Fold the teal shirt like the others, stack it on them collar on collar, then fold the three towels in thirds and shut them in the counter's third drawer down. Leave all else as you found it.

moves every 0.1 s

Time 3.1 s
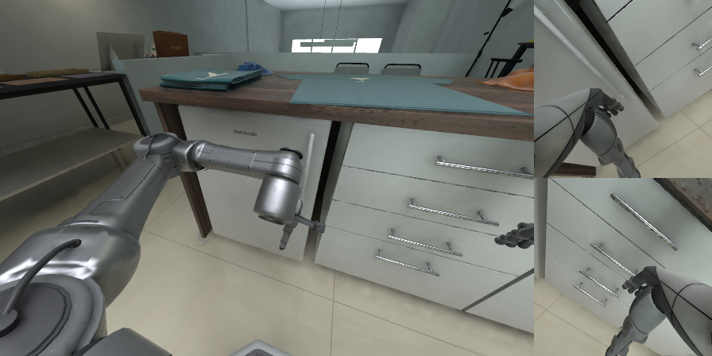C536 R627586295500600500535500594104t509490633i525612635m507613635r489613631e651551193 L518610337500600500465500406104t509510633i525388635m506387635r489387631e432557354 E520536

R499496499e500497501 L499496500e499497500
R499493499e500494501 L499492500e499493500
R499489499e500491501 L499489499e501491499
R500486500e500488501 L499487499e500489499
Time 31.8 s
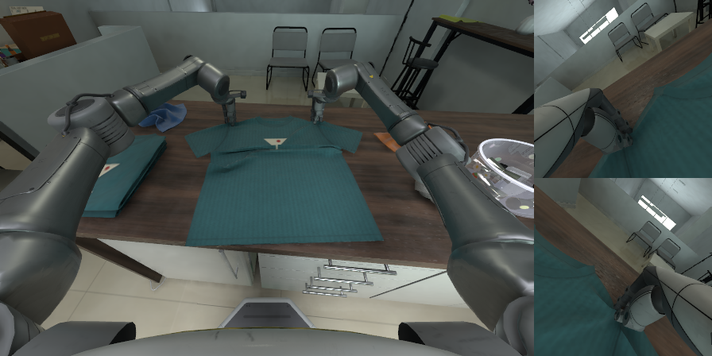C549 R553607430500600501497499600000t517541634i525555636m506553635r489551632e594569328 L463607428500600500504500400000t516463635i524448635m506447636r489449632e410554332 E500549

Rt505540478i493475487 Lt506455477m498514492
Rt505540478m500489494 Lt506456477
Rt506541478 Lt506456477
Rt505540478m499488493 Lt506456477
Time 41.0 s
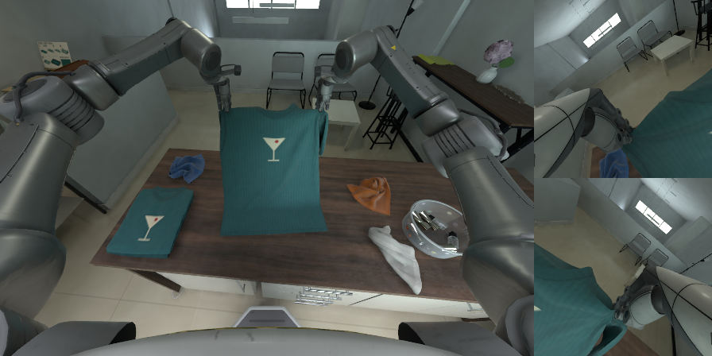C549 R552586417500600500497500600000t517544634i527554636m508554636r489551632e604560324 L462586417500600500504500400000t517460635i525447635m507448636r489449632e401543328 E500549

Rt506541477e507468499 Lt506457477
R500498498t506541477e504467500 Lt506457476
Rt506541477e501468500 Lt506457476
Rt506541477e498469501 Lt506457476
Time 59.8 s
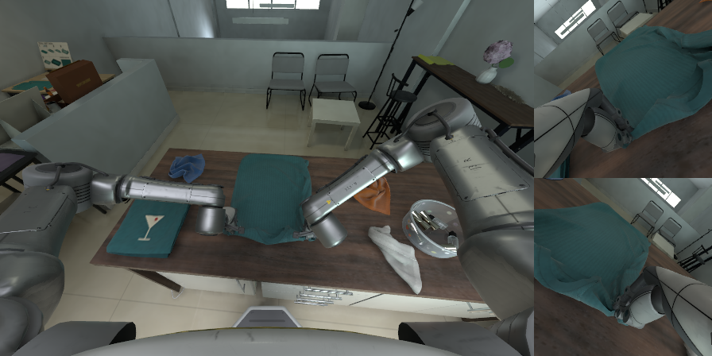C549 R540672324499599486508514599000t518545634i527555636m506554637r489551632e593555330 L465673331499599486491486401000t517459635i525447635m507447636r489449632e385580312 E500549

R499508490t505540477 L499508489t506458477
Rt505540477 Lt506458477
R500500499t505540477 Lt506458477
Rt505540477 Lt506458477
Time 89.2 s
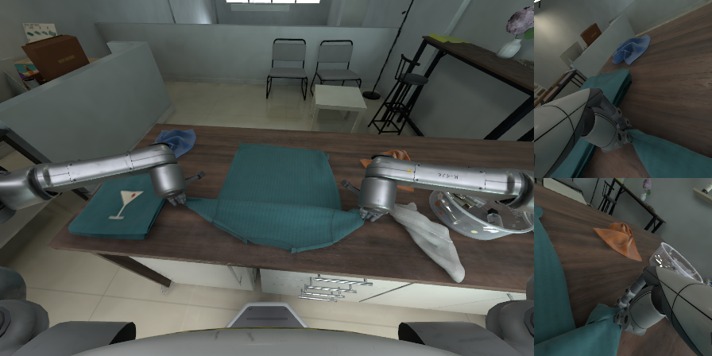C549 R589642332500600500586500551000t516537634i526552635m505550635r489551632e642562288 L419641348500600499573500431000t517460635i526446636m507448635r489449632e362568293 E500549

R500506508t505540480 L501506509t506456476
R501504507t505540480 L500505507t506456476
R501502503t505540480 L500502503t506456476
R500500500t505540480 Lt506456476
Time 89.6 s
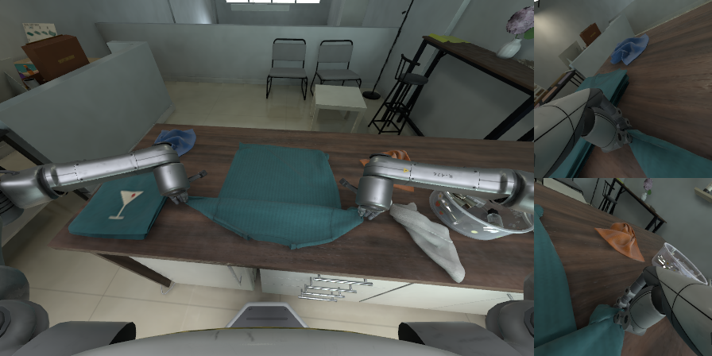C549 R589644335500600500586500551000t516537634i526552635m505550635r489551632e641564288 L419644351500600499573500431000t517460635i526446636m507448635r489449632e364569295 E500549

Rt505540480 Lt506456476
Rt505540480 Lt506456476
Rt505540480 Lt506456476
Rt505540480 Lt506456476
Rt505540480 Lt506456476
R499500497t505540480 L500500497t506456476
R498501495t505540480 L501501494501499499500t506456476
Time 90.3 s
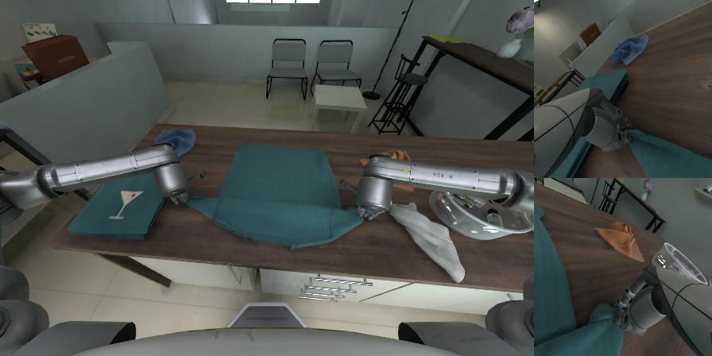C549 R589644335500600501586500551000t516537634i526552635m505550635r489551632e641564289 L419644351500600500573500431000t517460635i526446636m507448635r489449632e364569295 E500549

R497502495t505540480 L502502493t506456476
R497501494t505540480 L501501493t506456476
R498501491499500500500t505540480 L500501490t506456476
R499500488t505540480 L500501487t506456476
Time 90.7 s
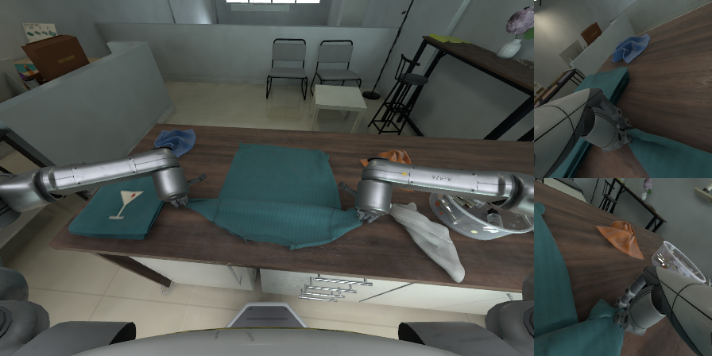C549 R588644332500600500586500551000t516537634i526552635m505550635r489551632e641565289 L420644348500600501573500432000t517460635i526446636m507448635r489449632e363569294 E500549

R499500486t505540480 L499501485t506456476
R499500486t505540480 L499501484t506456476
R499500486t505540480 L498501484t506456476
R499500486t505540480 L498501484t506456476
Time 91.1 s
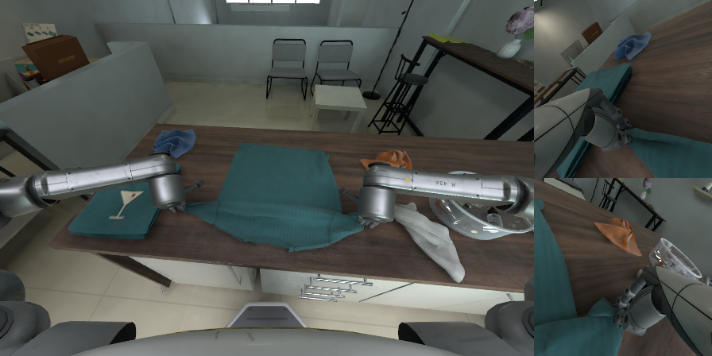C549 R587644327500600500586500551000t516537634i526552635m505550635r489551632e641565287 L419644342501600501573500432000t517460635i526446636m507448635r489449632e361569291 E500549

R499500486t505540480 L499501485t506456476
R499500486t505540480 L499501485t506456476
R499500486t505540480 L498501485t506456476
R499500486t505540480 L498500484t506456476
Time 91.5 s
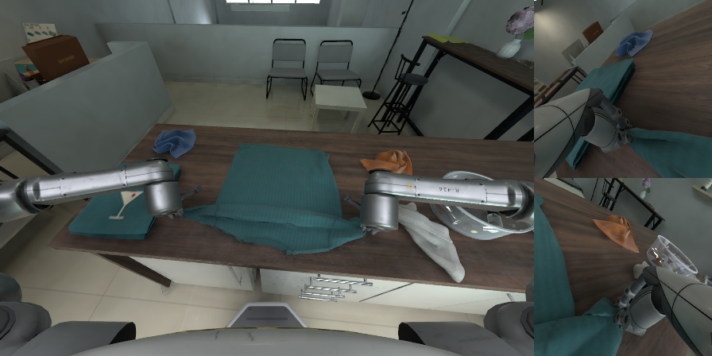C549 R587644321500600500586500551000t516537634i526552635m505550635r489551632e642565286 L419644336501600501573500432000t517460635i526446636m507448635r489449632e360569289 E500549

R499500487t505540480 L499500484t506456476
R499500488t505540480 L499501486t506456476
R500500492t505540480 L499501491t506456476
R500500496t505540480 Lt506456476
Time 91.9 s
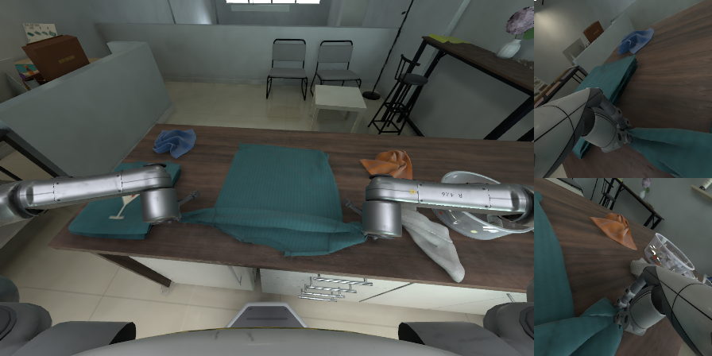C549 R586644318500600500586500551000t516537634i526552635m505550635r489551632e643566285 L419644332501600501573500432000t517460635i526446636m507448635r489449632e359568287 E500549

Rt505540480 Lt506456476
Rt505540480 Lt506456476
Rt505540480 Lt506456476
Rt505540480 Lt506456476
Rt505540480 Lt506456476
Rt505540480 Lt506456476
Rt505540480 Lt506456476
Rt505540480 Lt506456476
Rt505540480 Lt506456476
Rt505540480 Lt506456476
Rt505540480 Lt506456476
Rt505540480 Lt506456476
Rt505540480 Lt506456476
R500499499t505540480 L499499499t506456476
R500495499t505540480e499495502 L499495499t506456476e501494501
R500488499t505540480e499488502 L500489499t506456476e501488501
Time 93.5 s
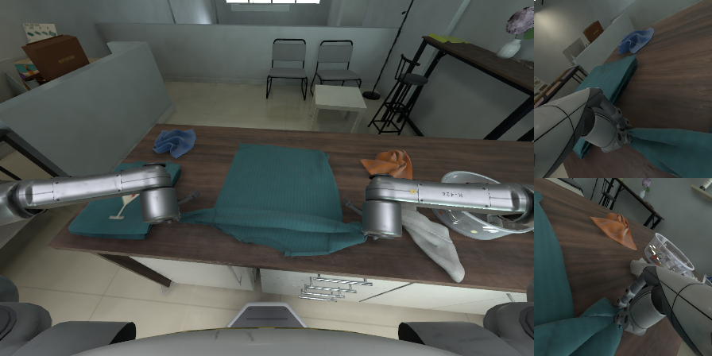C549 R586644318500600500586500551000t516537634i526552635m505550635r489551632e643565285 L419644332501600500573500432000t517460635i526446636m507448635r489449632e358568287 E500549

R500481499t505540480e499482502 L500482499t506456476e501482501
R500476499t505540480e500479501 L500476498t506456476e500478501
R500474499t505540480e500478501 L500473499t506456476e500477501
R500477499t505540480e499480501 L500477499t506456476e500480501
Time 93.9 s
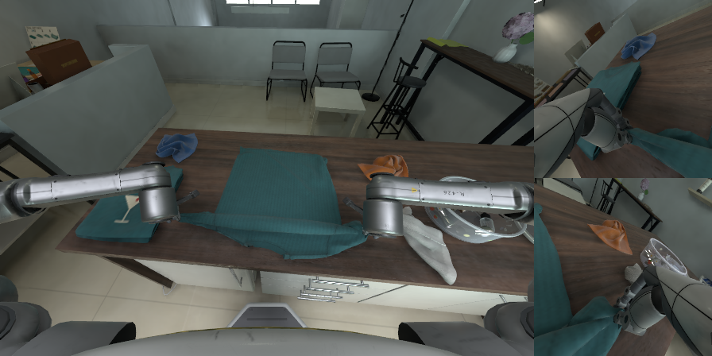C549 R586643318500600500586500551000t516537634i526552635m505550635r489551632e643563285 L419643331501600500573500432000t517460635i526446636m507448635r489449632e358566287 E500549

R500482499t505540480e499483501 L500482499t506456476e501483501
R500483499t505540480e499484501 L500483499t506456476e501484500
R500481499t505540480e499482501 L500481500t506456476e501482500
R500479499t505540480e499480501 L500479499t506456476e501480501
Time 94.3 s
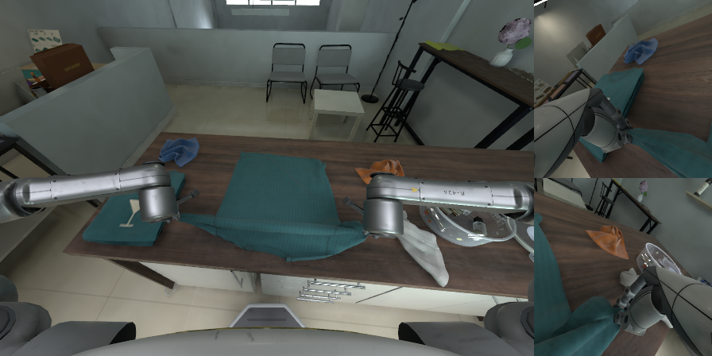C549 R586642317500600500586500551000t516537634i526552635m505550635r489551632e643564285 L419643331500600500573500432000t517460635i526446636m507448635r489449632e358567287 E500549

R500479499t505540480e499480501 L500479499t506456476e501480501
R501480499t505540480e499480501 L500479499t506456476e501480501
R501481499t505540480e499481501 L500480499t506456476e501481501
R500480499t505540480e499482501 L500481499t506456476e500482500
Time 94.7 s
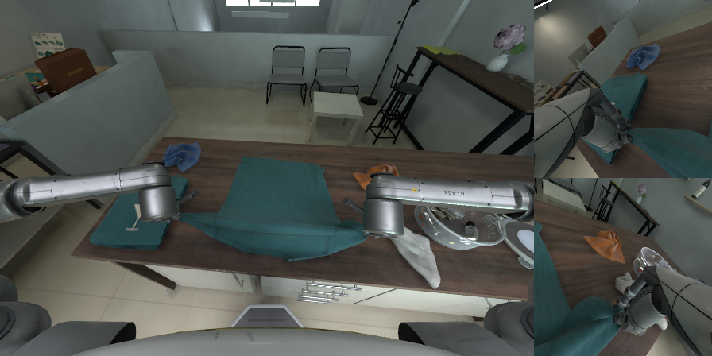C549 R586643318500600500586500551000t516537634i526552635m505550635r489551632e643564285 L419642332500600500573500432000t517460635i526446636m507448635r489449632e358567287 E500549

R500480499t505540480e499482501 L500481499t506456476e500482500
R500480499t505540480e499482501 L500480499t506456476e501481500
R500484499t505540480e499483501 L499483499t506456476e501482500
R500490498t505540480e498489501 L499490499t506456476e501488500
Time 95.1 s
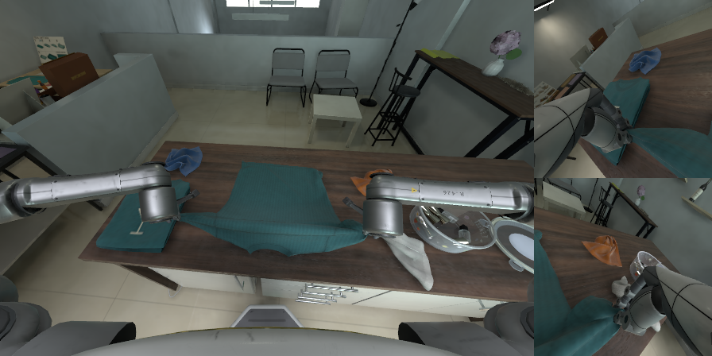C549 R586643318500600500586500551000t516537634i526552635m505550635r489551632e643565285 L419643332501600500573500432000t517460635i526446636m507448635r489449632e358568287 E500549

Rt505540480 Lt506456476
Rt505540480 Lt506456476
Rt505540480 Lt506456476
Rt505540480 Lt506456476
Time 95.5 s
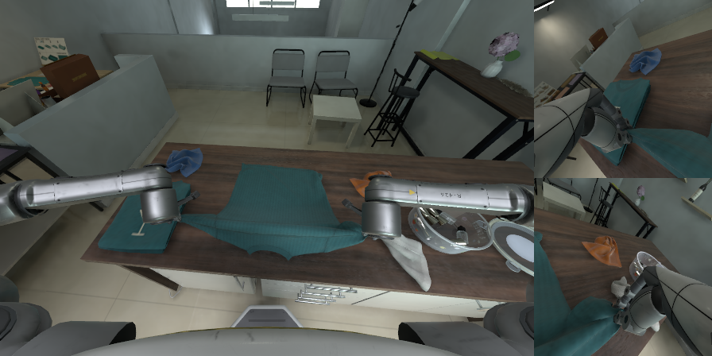C549 R586644317500600500586500551000t516537634i526552635m505550635r489551632e643566285 L419645332501600500573500432000t517460635i526446636m507448635r489449632e359568287 E500549

Rt505540480 Lt506456476
Rt505540480 Lt506456476
Rt505540480 Lt506456476 B499500500
Rt505540480 Lt506456476 B491500497
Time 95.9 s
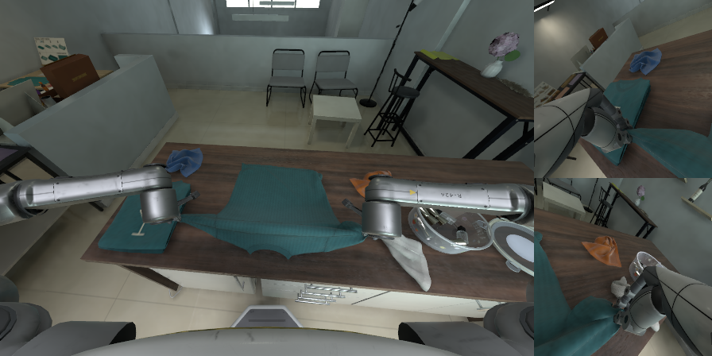C549 R586644317500600500586500551000t516537634i526552635m505550635r489551632e643566285 L419645331501600500573500432000t517460635i526446636m507448635r489449632e359568287 E500549

Rt505540480 Lt506456476 B477501493
Rt505540480 Lt506456476 B462502488
Rt505540480 Lt506456476 B451503485
Rt505540480 Lt506456476 B444503483
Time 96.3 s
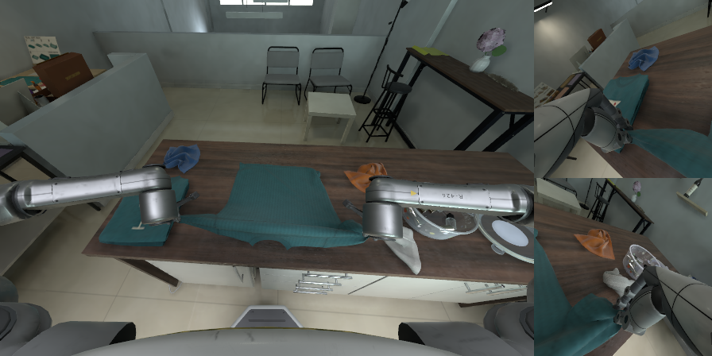C549 R586644316500600499586500551000t516537634i526552635m505550635r489551632e643565283 L418644330500600500573500432000t517460635i526446636m507448635r489449632e358568285 E500549

Rt505540480 Lt506456476 B443503482
R500500502t505540480 Lt506456476 B449503484
Rt505540480 L500501504t506456476 B459503487
Rt505540480 Lt506456476 B474502492
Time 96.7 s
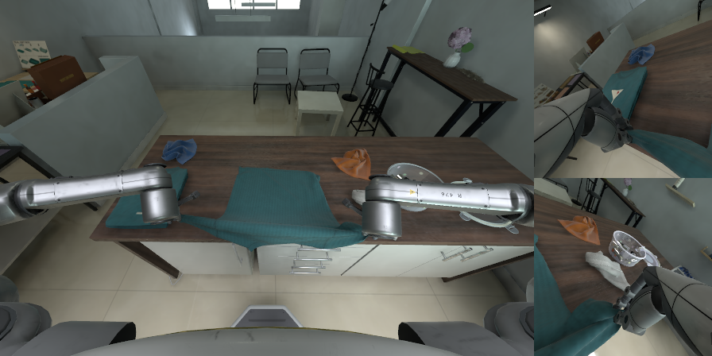C548 R586644319500600500586500551000t516537634i526552635m505550635r489551632e642566287 L418644333500600501573500432000t517460635i526446636m507448635r489449632e358568290 E500549

Rt505540480 Lt506456476 B489500496
Rt505540480 Lt506456476
Rt505540480 Lt506456476
Rt505540480 Lt506456476
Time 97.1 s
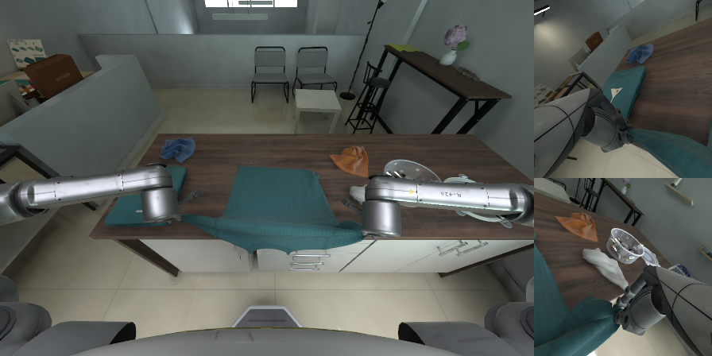C549 R586645318500600499586500551000t516537634i526552635m505550635r489551632e642565285 L419645332500600500573500432000t517460635i526446636m507448635r489449632e359568287 E500549

Rt505540480 Lt506456476
Rt505540480 Lt506456476
Rt505540480 Lt506456476
Rt505540480 Lt506456476
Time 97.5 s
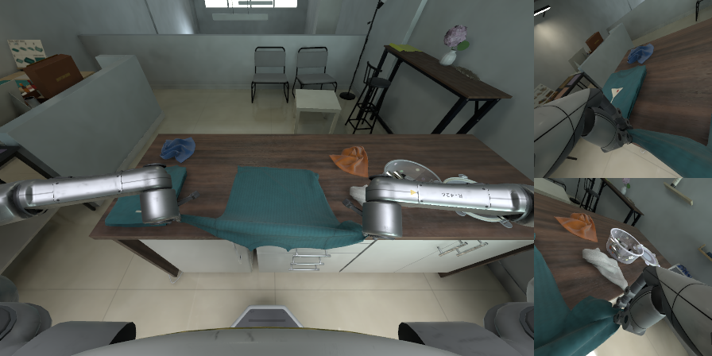C549 R586644317500600500586500551000t516537634i526552635m505550635r489551632e643565285 L419644332500600501573500432000t517460635i526446636m507448635r489449632e359568288 E500549

Rt505540480 Lt506456476
Rt505540480 Lt506456476
Rt505540480 Lt506456476
Rt505540480 Lt506456476
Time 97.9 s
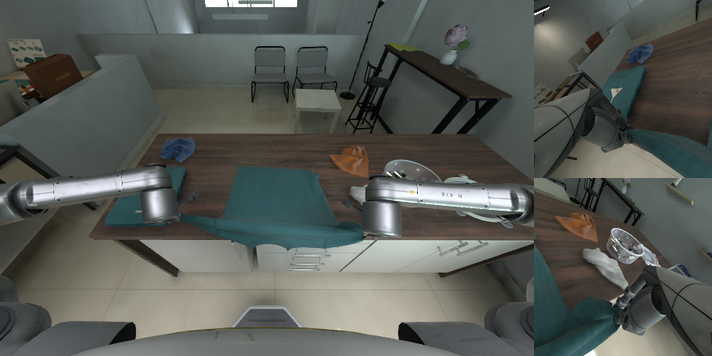C549 R586644317500600500586500551000t516537634i526552635m505550635r489551632e643565285 L419644331500600500573500432000t517460635i526446636m507448635r489449632e359568287 E500549

R500499498t505540480 Lt506456476
Rt505540480 Lt506456476
Rt505540480 Lt506456476
Rt505540480 Lt506456476
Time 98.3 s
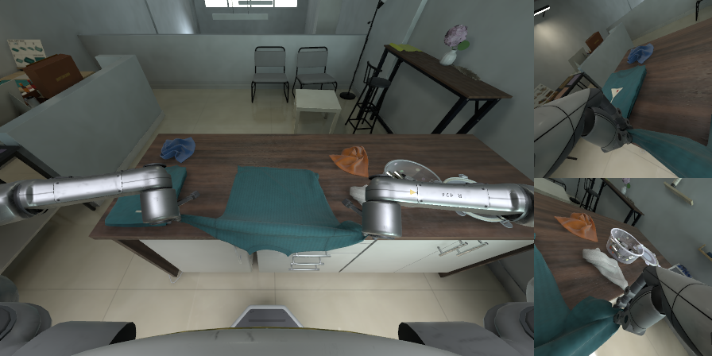C549 R586644317500600500586500551000t516537634i526552635m505550635r489551632e643565285 L419644331500600500573500432000t517460635i526446636m507448635r489449632e359568287 E500549

Rt505540480 Lt506456476
Rt505540480 Lt506456476
Rt505540480 Lt506456476
Rt505540480 Lt506456476
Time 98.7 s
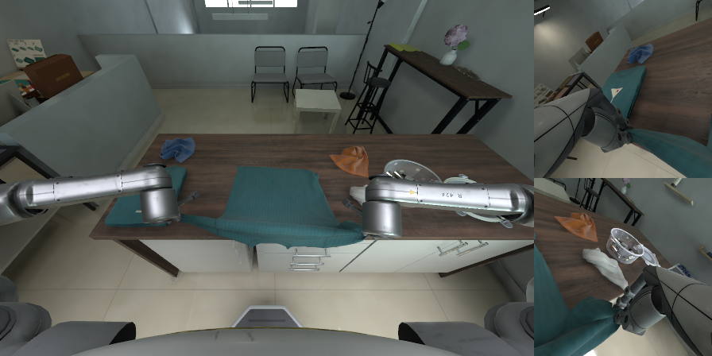C549 R586644317500600500586500551000t516537634i526552635m505550635r489551632e643565285 L419644331500600500573500432000t517460635i526446636m507448635r489449632e359568287 E500549

Rt505540480 Lt506456476
Rt505540480 Lt506456476
Rt505540480 Lt506456476
Rt505540480 Lt506456476
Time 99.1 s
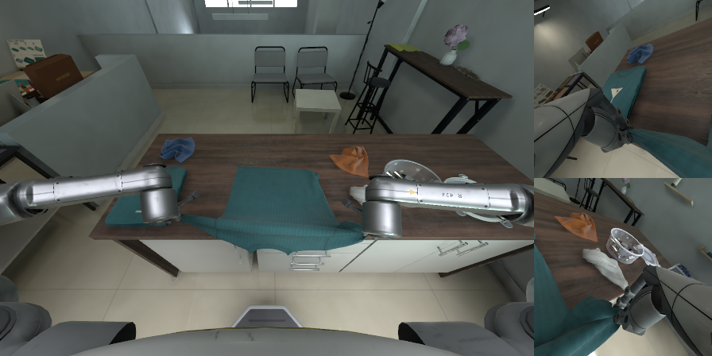C549 R586644317500600500586500551000t516537634i526552635m505550635r489551632e643565285 L419644331500600500573500432000t517460635i526446636m507448635r489449632e359568287 E500549

Rt505540480 Lt506456476
Rt505540480 Lt506456476
Rt505540480 Lt506456476
Rt505540480 Lt506456476
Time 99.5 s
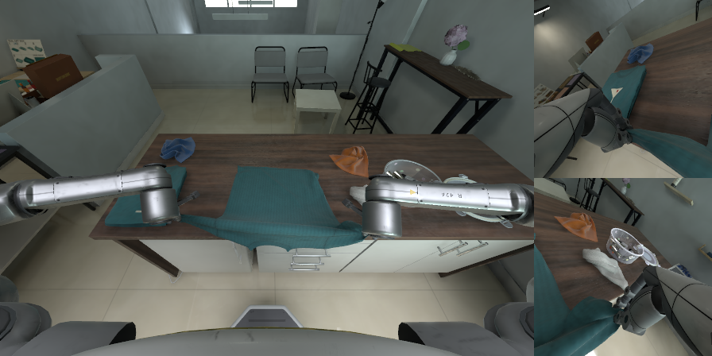C549 R586644317500600500586500551000t516537634i526552635m505550635r489551632e643565285 L419644331500600500573500432000t517460635i526446636m507448635r489449632e359568287 E500549

Rt505540480 Lt506456476
Rt505540480 Lt506456476
Rt505540480 Lt506456476
Rt505540480 Lt506456476
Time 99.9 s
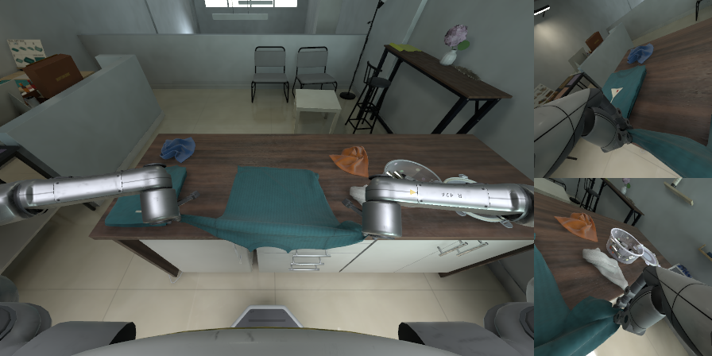C549 R586644317500600500586500551000t516537634i526552635m505550635r489551632e643565285 L419644331500600500573500432000t517460635i526446636m507448635r489449632e359568287 E500549

Rt505540480 Lt506456476
Rt505540480 Lt506456476
Rt505540480 Lt506456476
Rt505540480 Lt506456476
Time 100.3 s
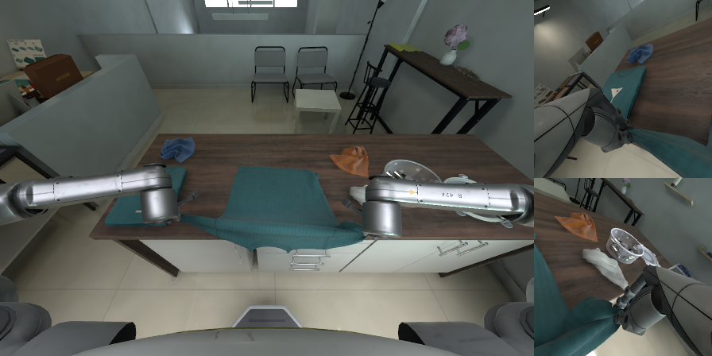C549 R586644317500600500586500551000t516537634i526552635m505550635r489551632e643565285 L419644331500600500573500432000t517460635i526446636m507448635r489449632e359568287 E500549

Rt505540480 Lt506456476
Rt505540480 Lt506456476
R500503501t505540480 L499503495t506456476
R500507504500499500500t505540480 L499507491500499500500t506456476
R500510506500498500500t505540480 L498510488t506456476
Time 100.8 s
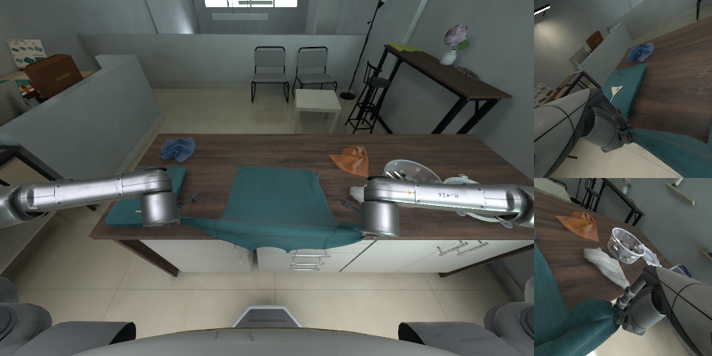C549 R586646319500600499585500552000t516537634i526552635m505550635r489551632e642566285 L418647329501600500574500432000t517460635i526446636m507448635r489449632e358569287 E500549

R501511507t505540480 L498511487500499500500t506456476
R501511507501499500500t505540480 L498511487500499501500t506456476
R500510507501498500500t505540480 L498510487500499501500t506456476
R500507505t505540480 L498507491500499500500t506456476
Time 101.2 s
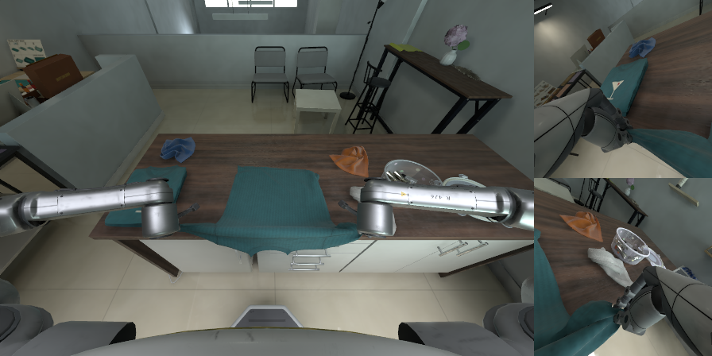C549 R586651322500600500584500554000t516537634i526552635m505550635r489551632e641569286 L417651325500600500574500433000t517460635i526446636m507448635r489449632e358572285 E500549

Rt505540480 Lt506456476
Rt505540480 Lt506456476
Rt505540480 Lt506456476
Rt505540480 Lt506456476
Rt505540480 Lt506456476
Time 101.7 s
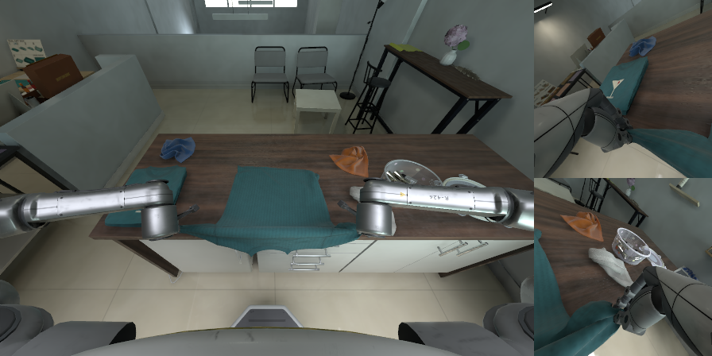C549 R586652322500600500584500554000t516537634i526552635m505550635r489551632e641569286 L417652324500600500575500434000t517460635i526446636m507448635r489449632e358572284 E500549

R500501499t505540480 L500501499t506456476
R500507499t505540480e500508501 L500507499t506456476e501508501
R500516499t505540480e500517501 L500516498t506456476e500517501
R500523499t505540480e500523501 L500523499t506456476e500524501
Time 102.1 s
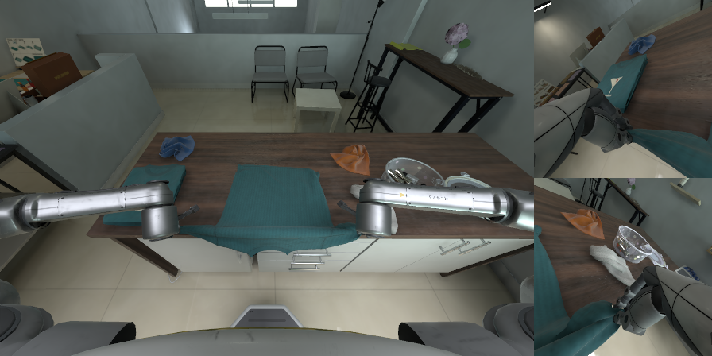C549 R586652323500600500584500554000t516537634i526552635m505550635r489551632e641569286 L417652324500600500575500434000t517460635i526446636m507448635r489449632e358573284 E500549

R500526499t505540480e499525500 L500526499t506456476e501526500
R500524499t505540480e499524500 L500524499t506456476e501524500
R500521499t505540480e499522500 L500521499t506456476e501521501
R500518498t505540480e500519501 L500518499t506456476e500519501
